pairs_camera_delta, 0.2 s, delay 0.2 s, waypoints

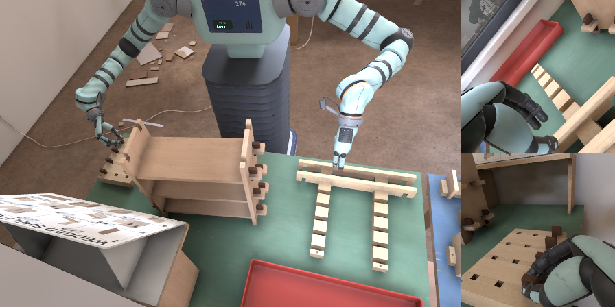R -422 -52 1155, 83 47 30, -27 81 -52, 4, tips 13 31 104, 18 47 105, 4 48 104. L 312 18 891, 16 57 81, 27 -81 52, 20, tips 13 -23 105, 18 -56 105, 4 -55 105. Base. Camera 1692, -15 -57 -81

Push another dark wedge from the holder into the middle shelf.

R: position x=-7 y=-24 z=-42 grip=-4 thumb thumb_x=+2 thumb_y=+21 thumb_z=-10 index index_x=-2 index_y=-15 index_z=-6 middle middle_x=+0 middle_y=-9 middle_z=-4 | L: position x=+0 y=+0 z=+0 rotation rx=+0.0 ry=+0.2 rz=-0.1 grip=-1 thumb thumb_x=+0 thumb_y=+0 thumb_z=-1 index index_x=+0 index_y=+0 index_z=+0 middle middle_x=+0 middle_y=+0 middle_z=+0 | base forward=+0 left=-1 turn_left=+0.0
